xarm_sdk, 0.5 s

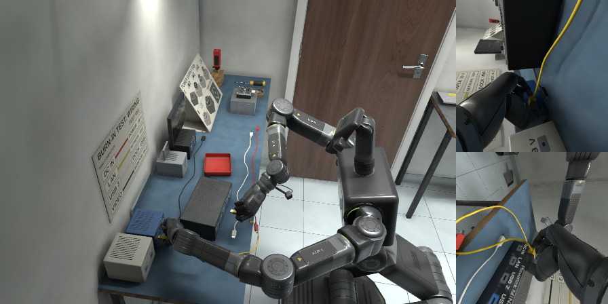R 500 102 105, 72 -5 -69, 7 100 0, 4, tips 18 33 107, 18 58 109, 6 45 62, -10 43 56, -22 42 51. L 757 208 36, 71 -3 -70, 5 100 1, 4, tips 18 -33 106, 19 -59 108, 6 -45 62, -10 -44 55, -22 -42 51. Base. Camera 415 1005 1112, 11 -78 -62, -99 -15 2
right.set_servo_cartesian([500.2, 101.6, 105.0, -179.7, 46.1, 176.1])
right.set_gripper_position(34)
right.move_thumb(18.0, 32.8, 107.1)
right.move_index(18.3, 58.0, 109.0)
right.move_middle(6.4, 45.2, 61.5)
right.move_ring(-10.3, 43.4, 55.8)
right.move_little(-21.9, 42.2, 50.8)
left.set_servo_cartesian([756.9, 207.5, 36.2, 179.3, 45.5, 176.5])
left.set_gripper_position(32)
left.move_thumb(18.2, -33.3, 106.2)
left.move_index(18.8, -58.9, 107.6)
left.move_middle(6.4, -45.0, 62.4)
left.move_ring(-10.2, -43.5, 55.4)
left.move_little(-21.8, -42.3, 50.6)
base.move(0.0, 0.0, 0.0)

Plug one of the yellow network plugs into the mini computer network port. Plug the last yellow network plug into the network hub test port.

right.set_servo_cartesian([500.3, 101.7, 105.1, -179.7, 46.1, 176.1])
right.set_gripper_position(0)
right.move_thumb(19.0, 44.8, 101.1)
right.move_index(20.2, 46.0, 101.9)
right.move_middle(6.4, 45.2, 61.4)
right.move_ring(-10.8, 43.0, 55.0)
right.move_little(-21.6, 42.1, 50.4)
left.set_servo_cartesian([767.7, 209.3, 35.5, 179.3, 45.7, 176.7])
left.set_gripper_position(0)
left.move_thumb(19.0, -52.3, 95.2)
left.move_index(22.6, -39.3, 94.1)
left.move_middle(6.4, -45.4, 62.9)
left.move_ring(-10.7, -43.1, 55.2)
left.move_little(-21.4, -42.4, 50.8)
base.move(0.1, 0.0, 0.0)
